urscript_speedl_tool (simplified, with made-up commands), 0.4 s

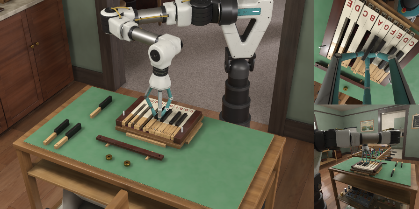R -21 999 1454, -6 100 3, 88 7 -48, 7, tips 0 -14 199, 5 6 197, -4 6 197. Base. Camera 1072, -1 54 84, 100 3 0

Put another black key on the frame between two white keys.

speedl(in_tool([0.000, 0.000, 0.000, 0.00, 0.00, 0.00]), a=5)
rq_move(255)
set_thumb([0.000, -0.014, 0.005])
set_index([0.009, 0.009, 0.005])
set_middle([-0.012, 0.008, 0.007])
set_base([0.000, 0.000, 0.000])
